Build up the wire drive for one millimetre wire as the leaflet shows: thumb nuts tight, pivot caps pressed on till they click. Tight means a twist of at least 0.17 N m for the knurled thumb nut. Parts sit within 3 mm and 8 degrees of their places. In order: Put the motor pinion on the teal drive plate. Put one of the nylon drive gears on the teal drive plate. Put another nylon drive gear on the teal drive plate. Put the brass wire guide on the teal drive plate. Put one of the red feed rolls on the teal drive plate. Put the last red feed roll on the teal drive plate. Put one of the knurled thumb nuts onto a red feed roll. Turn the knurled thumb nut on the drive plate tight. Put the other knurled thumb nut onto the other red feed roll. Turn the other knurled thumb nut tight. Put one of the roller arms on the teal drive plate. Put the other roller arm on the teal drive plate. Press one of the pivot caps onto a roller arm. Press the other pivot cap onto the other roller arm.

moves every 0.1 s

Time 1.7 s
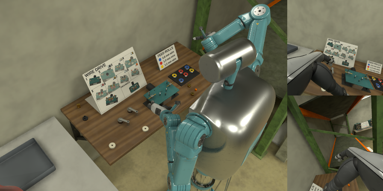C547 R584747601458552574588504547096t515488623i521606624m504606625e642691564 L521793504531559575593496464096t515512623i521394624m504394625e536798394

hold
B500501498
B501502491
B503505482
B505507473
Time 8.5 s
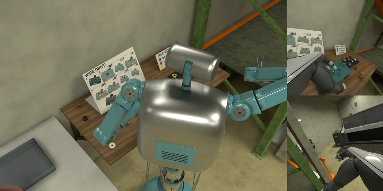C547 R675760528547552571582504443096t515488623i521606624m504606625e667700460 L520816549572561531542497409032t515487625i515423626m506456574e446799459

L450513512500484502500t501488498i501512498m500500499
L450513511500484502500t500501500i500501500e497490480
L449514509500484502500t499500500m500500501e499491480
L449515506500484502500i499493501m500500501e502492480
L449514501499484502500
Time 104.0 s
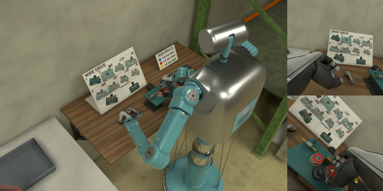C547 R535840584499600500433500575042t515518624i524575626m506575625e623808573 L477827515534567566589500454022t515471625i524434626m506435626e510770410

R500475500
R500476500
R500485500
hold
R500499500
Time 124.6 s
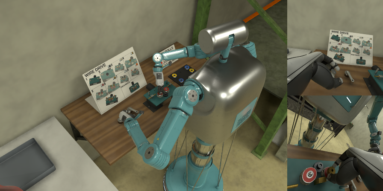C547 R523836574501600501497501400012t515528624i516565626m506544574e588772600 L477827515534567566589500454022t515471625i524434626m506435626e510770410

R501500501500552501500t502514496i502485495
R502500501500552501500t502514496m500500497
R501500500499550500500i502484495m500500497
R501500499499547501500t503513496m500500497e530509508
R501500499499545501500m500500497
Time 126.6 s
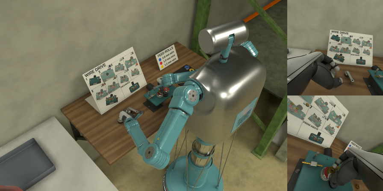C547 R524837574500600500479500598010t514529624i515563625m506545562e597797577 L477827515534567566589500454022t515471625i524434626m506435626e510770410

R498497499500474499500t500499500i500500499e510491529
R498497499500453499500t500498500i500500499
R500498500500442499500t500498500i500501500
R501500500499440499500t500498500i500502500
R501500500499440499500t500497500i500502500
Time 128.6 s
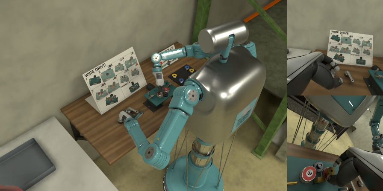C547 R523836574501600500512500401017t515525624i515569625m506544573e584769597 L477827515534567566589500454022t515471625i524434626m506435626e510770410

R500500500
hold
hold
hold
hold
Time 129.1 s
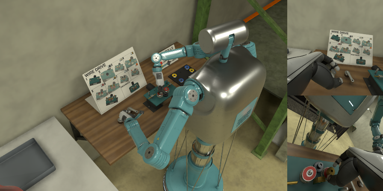C547 R523836574501600500512500401017t515525624i515569625m506544573e584769597 L477827515534567566589500454022t515471625i524434626m506435626e510770410

R500501501t500503500i500496500
R501502502500501500500
R501502501500504500500
R500501501500509501500t500503500i500496500
R500501501500528501500i500501500e527504521
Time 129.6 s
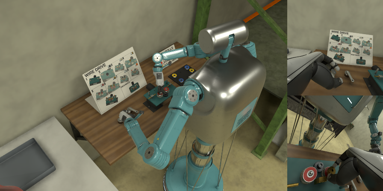C547 R523837574500600500506500400013t515528624i515566625m506544573e586770599 L477827515534567566589500454022t515471625i524434626m506435626e510770410

R500501501500546500500t500503500
R501500501499552500500t500501500i500497499
R501500500499551501500t501505499i501490498m500499499
R501500499500547501500t502510497i502484496m500500497
R501500500500544501500t501513496i502484495e526505509
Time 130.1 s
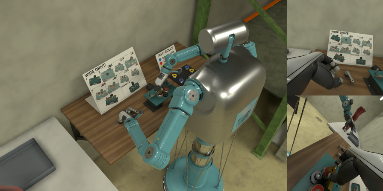C547 R523837574501600501424501435009t515530624i515564625m506544572e605772611 L477827515534567566589500454022t515471625i524434626m506435626e510769410

R501500500499542500500t502513496m500500497
R501500500499543500500i502485496m500500497
R500499500500546501500m500500497
R500499500501551501500m500500497
R500500500501555501500
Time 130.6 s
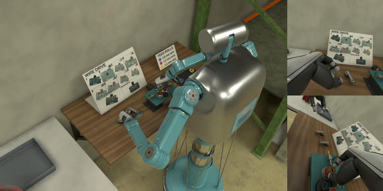C547 R524837574501600500401501512009t515530623i515564625m507544568e613782607 L477827515534567566589500454022t515471625i524434626m506435626e510770410

R499500500501559500500m500500497
R499499500501560500500
R500499500501561500500e468522454
R500499500501561500500t502514496m500500497
R500499500501553500500
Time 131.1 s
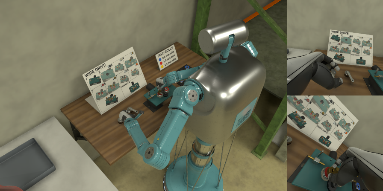C547 R523837574500600499462501593010t514529624i515563625m507544564e601796585 L477827515534567566589500454022t515471625i524434626m506435626e510770410

R500499499502531500500
R500499500501512499500
R500499500t503514496i502488496m500501500
Rt502509498i501492498
R500499500501500500500t502506499i501496499
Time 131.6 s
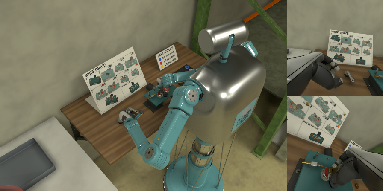C547 R523837574501600500480500598010t514529624i515563625m507545563e596797577 L477827515534567566589500454022t515471625i524434626m506435626e510770410

hold
R500499500500499500500t501504499i500497499
R500499500500498501500t500501500i500499500
R500499500500490501500t500499500i499500500
R500498500500469500500t500499500i500501500e519495528
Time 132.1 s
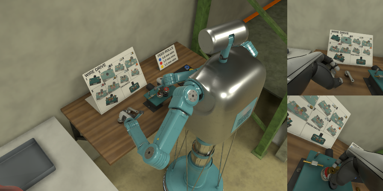C547 R523836574500600500468500595013t514528624i515565626m507545563e597797579 L477827515534567566589500454022t515471625i524434626m506435626e510770410

R500497500500450500500t500498500i500501500
R501498500500442500500t500498500i501502500
R501500500500440500500t500497500i500503500e531478547
R500500500500439499500t500499500i500503500m500499504
R500500500499441499500m500499506
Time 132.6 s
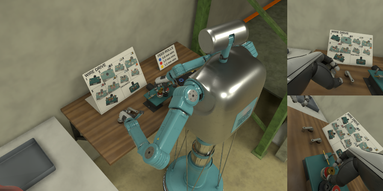C547 R523836574501600502402500520017t514525624i515568626m507544565e611788601 L477827515534567566589500454022t515471625i524434626m506435626e510770410

R501500500499446500500t501500500
R501500500499450500500m499500506
R500500501499453500500m500500502
R499499502499457500500t500499500m500500502
R499499502499459500500m500500502
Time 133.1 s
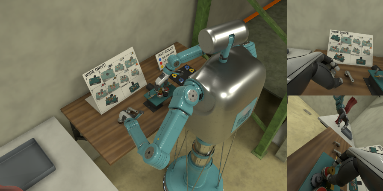C547 R524836574500600502420501439017t515525624i515569626m507544571e609772612 L477827515534567566589500454022t515471625i524434626m506435626e510770410

R499499501499457499500
R499499499499454499500m500500502
R499500499499450500500m500500502
R499502499500445500500
R500501499500450500500
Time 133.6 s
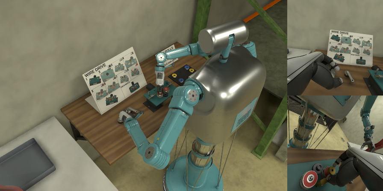C547 R523836574499600500496500400017t515524624i515569626m506544574e591770603 L477827515534567566589500454022t515471625i524434626m506435626e510770410

R500500499500471500500m500500501
hold
R501501501501499499500
hold
R499500500
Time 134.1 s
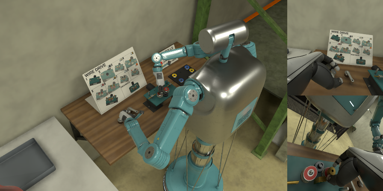C547 R524836574500600500512500401017t515524624i515569626m507543574e584769598 L477827515534567566589500454022t515471625i524434626m506435626e510770410

hold
Rt500501500i500497499
Rt500504500i500494499
R500501500500501500500i500494500
R500501500500503500500t500504500
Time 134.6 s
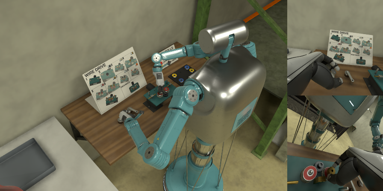C547 R523836574500600500511500401012t515527624i515565626m507544574e584769598 L477827515534567566589500454022t515471625i524434626m506435626e510770410

R500501501500507500500t500504500i500502500
R500501501501524500500t500504499i500496498e522502518
R500501501501544500500t501509498i502489497m500500497
R501500500500551501500t501513496i502483495
R501500500499548501500t502512496m500500497e540501523
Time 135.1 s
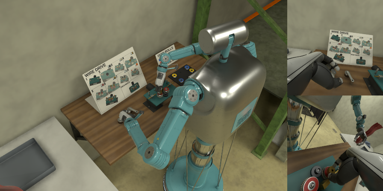C547 R523837574500600502453502412009t514530624i515564625m507544572e597771607 L477827515534567566589500454022t515471625i524434626m506435626e510769410

R501500500499545501500t503513496i502484495m500500497
R501500500499543501500m500500497e530510508
R501500500499543501500m500500497e527520499
R501500500499544501500m500500497
R501500499500546501500
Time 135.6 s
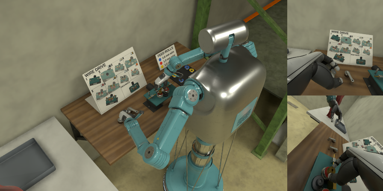C547 R523837574500600500405500470009t514530624i515564625m507544568e611776611 L477827515534567566589500454022t515471625i524434626m506435626e510769410

R500500499500549500500m500500497
R500500499500554500500
R500500499501558501500m500500497
R500500500501560501500
R500500500501561501500e471524454
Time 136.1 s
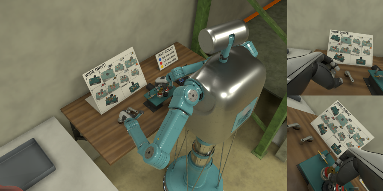C547 R523837575500600500423500564010t514529624i515563625m507544564e610793595 L477827515534567566589500454022t515471625i524434626m506435626e510770410

R500500500501561500500m500501499
R500500499501558500500e462507455
R500499499501539500500
hold
hold
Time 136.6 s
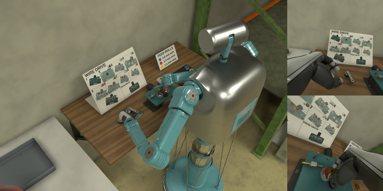C547 R524837575500600500479500598010t514529624i515562625m507545563e597797578 L477827515534567566589500454022t515471625i524434626m506435626e510770410

Rt504515496i502487496
hold
hold
R499499499500499500500t503512497i501489497
R499499499499494500500t501504499i500496499
R499498499499474500500t500499500i501500500e515496524
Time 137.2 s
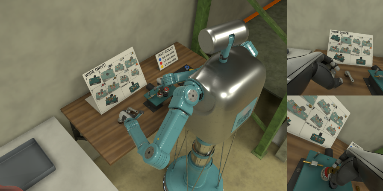C547 R523837574500600500471500596011t514529624i515564625m507545563e597797578 L477827515534567566589500454022t515471625i524434626m506435626e510770410

R499497500500453500500t500498500i500501500
R500498500500442500500t500498500i500501500
R501500500500440499500t500498500i500502500e532480547
R501500500499440499500t500497500
R501500500499441500500t500499500
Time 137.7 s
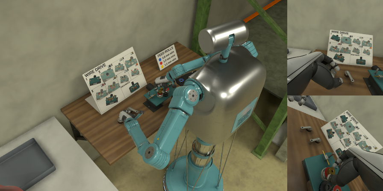C547 R523836574501600501403501524016t514526624i515567626m507545563e611788600 L477827515534567566589500454022t515471625i524434626m506435626e510770410

R501500501499445500500t500499500i500502499m500499504
R500500501499450500500i500502500m500500506
R500500501498453500500m500500506
R499500502499456500500m499500506
R499500503499457500500t501499501m499499504
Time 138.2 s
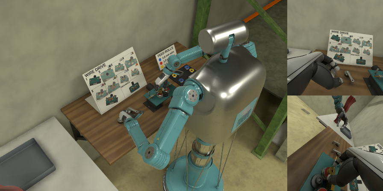C547 R523836574500600501419501441017t514525624i515569626m506544571e609773612 L477827515534567566589500454022t515471625i524434626m506435626e510770410

R499499501499455499500m500499504
R499499500499453500500m500500502
R499500499499449500500m500500502
R500502499500445500500
R500501499500450500500
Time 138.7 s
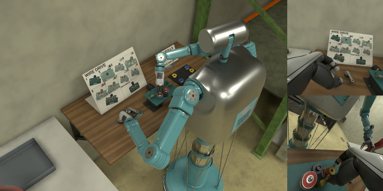C547 R523836574500600500495500400017t516524625i516569626m506543574e591770603 L477827515534567566589500454022t515471625i524434626m506435626e510770410

R500501499500471500500
R500501500500490499500
hold
hold
R500501500501501500500t500503500i500498500
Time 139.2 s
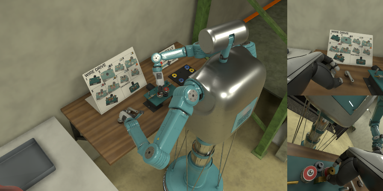C547 R523836574500600500512500401017t516524625i516569626m506543574e584769597 L477827515534567566589500454022t515471625i524434626m506435626e510770410

R501501500t500506500i500495500
R501501501501504500500i500495500
R500500501501509500500t500502499i500498499
R500501500501528501500t500506498i500494498m500500499e527503521
R500501500500546501500t501512496i501488496m500500497
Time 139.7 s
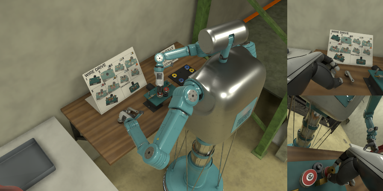C547 R523837574500600502493502400011t515528624i516565625m506543574e589770602 L477827515534567566589500454022t515471625i524434626m506435626e510770410

R502500501499552501500t501516496i502485496
R501500500499550501500m500500497
R501500500500548501500t503513496m500500497
R501500500499545501500m500500497
R501500500499543501500t504513496m500500497
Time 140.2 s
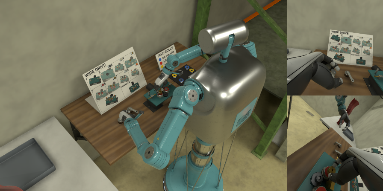C547 R524837574500600501415501448009t514531624i516565625m506543569e607771612 L477827515534567566589500454022t515471625i524434626m506435626e510769410

R501500499499544501500m500500497e517523492
R500500499500547501500
R500500499500551501500m500500497
R500500500501556501500
R499500500501559501500e484533462
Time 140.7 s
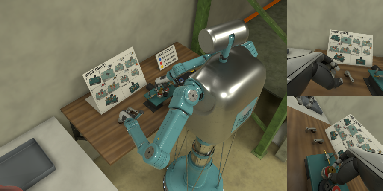C547 R524837574500600500406500535009t515531624i516565625m506544565e612786603 L477827515534567566589500454022t515471625i524434626m506435626e510769410

R499499500501560501500m500501498
R499499500501560500500
R499499500501561500500e463514451
R500499499501552500500
R500499499501529500500
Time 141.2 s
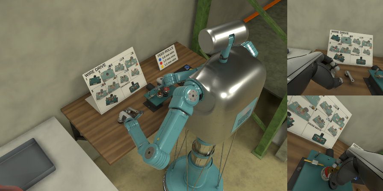C547 R524837574500600500471500596010t514530624i516563625m506545563e598796580 L477827515534567566589500454022t515471625i524434626m506435626e510770410

R500499500501510500500
R500499500
Rt504515496
hold
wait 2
R499499500
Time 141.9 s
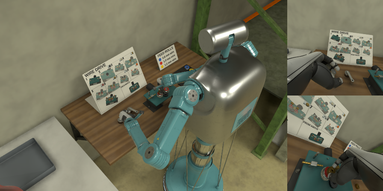C547 R524837574500600501479499598010t515530624i516564625m506545563e596796578 L477827515534567566589500454022t515471625i524434626m506435626e510770410

hold
hold
R499498500499498500500t503509498i501492498
R499498501499493500500t500502500i500499500
R498497501499474500500t500499500i500501500
R499496501500453500500t500499500i500501500e527492540
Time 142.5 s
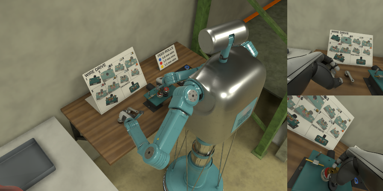C547 R523836574500600500464500593012t515528625i516565626m506545563e599796581 L477827515534567566589500454022t515471625i524434626m506435626e510770410

R501498501500442500500t500499500i500502500e534485549
R502500501500440500500t500498500i500503500
R501501500499440500500t500497500
R501501499499440500500t500498499e518468540
R501501500499444500500i500501500m500499504
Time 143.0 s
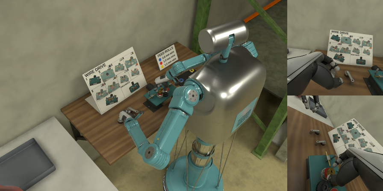C547 R523836574500600501400500504016t515525624i516567625m506545563e612785604 L477827515534567566589500454022t515471625i524434626m506435626e510770410

R502500501499449500500t500499500m500500506
R501500501499453500500i499501500m500500506
R500500502499455500500m500500506
R500500501499457499500m500499505
R500500501499455499500i500501500
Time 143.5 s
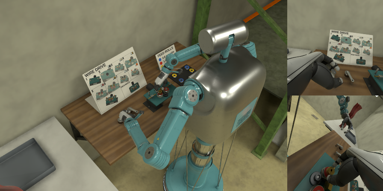C547 R523836575500600501424501435017t515524624i515569625m506543571e606770612 L477827515534567566589500454022t515471625i524434626m506435626e510770410

R500500500499452500500m500500502
R499500499499449500500m500501502
R500501499500445500500
R500501499500450500500
R500501499500471500500
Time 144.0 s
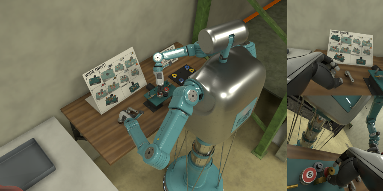C547 R523836574500600499503499400018t515524624i515570625m507544574e586769600 L477827515534567566589500454022t515471625i524434626m506435626e510770410

hold
hold
hold
hold
hold
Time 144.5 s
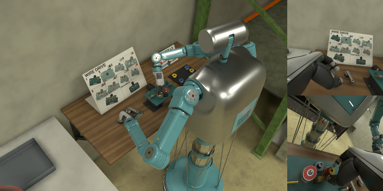C547 R523836574500600500512500401018t515524624i515570625m507544574e584769598 L477827515534567566589500454022t515471625i524434626m506435626e510770410

hold
R500501500
hold
R500501500
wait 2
R501500501t501505500i500496500
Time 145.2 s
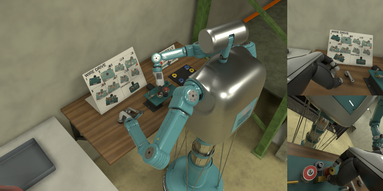C547 R523837574500600500511500401018t515524624i515570625m507544574e584769598 L477827515534567566589500454022t515471625i524434626m506435626e510770410

R501500501500501500500i500495500
R501500500500503500500i500495500
R501500500499509500500t500501500i500498500
R500501500500528500500t501505498i501494498m500500499e526504519
R500501500500546500500t501511497i502489497m500500497
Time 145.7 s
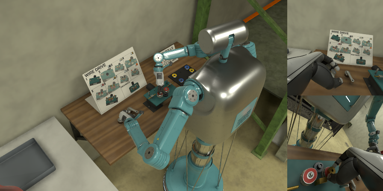C547 R523837574500600500493500400012t515529624i515566625m507544574e589770602 L477827515534567566589500454022t515471625i524434626m506435626e510770410

R501500501500552500500t501515496i502485495
R501500501499550500500m500500497
R500500500499547500500m500500497
R501500500500544500500i502485495m500500497
R501500500500542500500t502513496m500500497
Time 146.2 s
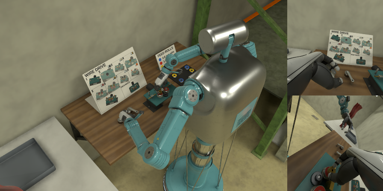C547 R524837574501600500419501441009t515531624i516565625m507544570e607771612 L477827515534567566589500454022t515471625i524434626m506435626e510769410

R501500500500543501500m500500497e518520495
R500500500500546501500
R500500500500550501500m500500497
R500500500501555500500
R500500501501559500500i502485496m500500497
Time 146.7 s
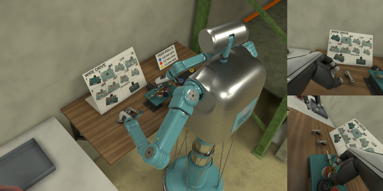C547 R524837574501600499401501512009t515531624i516565625m507544566e612785604 L477827515534567566589500454022t515471625i524434626m506435626e510770410

R500499501501560500500e475528459
R500499501501560500500
R500500501501560499500
R500500500501553499500e465507456
R501499499502532499500
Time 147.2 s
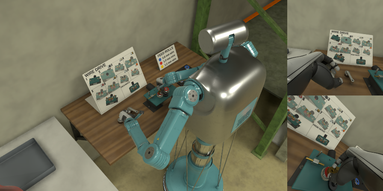C547 R523837574500600498469501595010t515529624i516563625m507544563e598796581 L477827515534567566589500454022t515471625i524434626m506435626e510770410

Ri501488496m500501499
Rt502509498i501493498
Rt502507498i501494498
Rt501508498i501494498
R500500500500499500500t500503499i500497499
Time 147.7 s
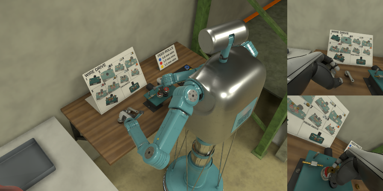C547 R524837574500600500479500598011t516529624i516565625m507545563e596796579 L477827515534567566589500454022t515471625i524434626m506435626e510770410

R500499500500497500500t499500500i499499500
R500498501500480500500t500499500i500501500
R500497501500458500500t500498500i500501500
R500498500500444500500t500498500i501502500e533487546
R501500500500440499500t500497500i500502500
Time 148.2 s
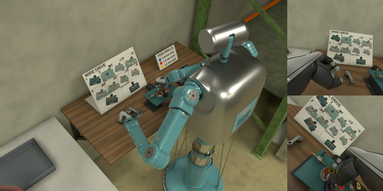C547 R523836574500600501426500568015t516527624i516566625m507545563e604793591 L477827515534567566589500454022t515471625i524434626m506435626e510769410

R501500500499440499500i500502500m500499502
R500500499499440500500t499498500i499502500m500499506e521469541
R500499499498443500500
R500499500498448500500i500501500m500500506
R500499501498452500500m499501504
